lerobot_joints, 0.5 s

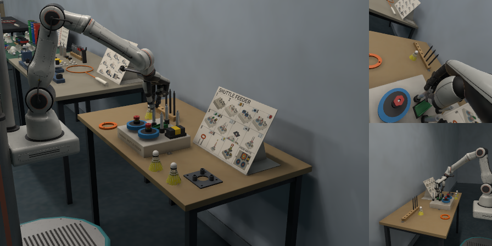R joints 23 8 116 34 54 -106, 577 -70 179, 2 2 -100, 80 60 3, 5, tips 21 51 176, 33 77 178, 9 79 177, -15 61 79, -31 60 72. Torso joints 444. Base. Camera -409 -1990 875, 49 80 -35, 86 -52 0
{"j1.pos": 22.5, "j2.pos": 7.7, "j3.pos": 115.6, "j4.pos": 34.3, "j5.pos": 53.8, "j6.pos": -105.6, "grip.pos": 4, "thumb_x.pos": 21.0, "thumb_y.pos": 51.4, "thumb_z.pos": 176.3, "index_x.pos": 33.5, "index_y.pos": 76.7, "index_z.pos": 177.5, "middle_x.pos": 8.7, "middle_y.pos": 79.3, "middle_z.pos": 177.5, "ring_x.pos": -14.7, "ring_y.pos": 61.0, "ring_z.pos": 79.4, "little_x.pos": -31.3, "little_y.pos": 59.8, "little_z.pos": 72.4, "t1.pos": 444.0, "forward.pos": 0.0, "left.pos": 0.0, "turn_left.pos": 0.0}

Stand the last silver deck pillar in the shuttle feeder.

{"j1.pos": 22.6, "j2.pos": 8.2, "j3.pos": 115.8, "j4.pos": 34.9, "j5.pos": 53.4, "j6.pos": -106.1, "grip.pos": 0, "thumb_x.pos": 22.2, "thumb_y.pos": 60.2, "thumb_z.pos": 173.7, "index_x.pos": 32.3, "index_y.pos": 72.8, "index_z.pos": 176.1, "middle_x.pos": 9.0, "middle_y.pos": 75.0, "middle_z.pos": 175.6, "ring_x.pos": -15.1, "ring_y.pos": 61.5, "ring_z.pos": 79.0, "little_x.pos": -30.7, "little_y.pos": 59.7, "little_z.pos": 72.4, "t1.pos": 444.0, "forward.pos": 0.0, "left.pos": 0.1, "turn_left.pos": 0.0}
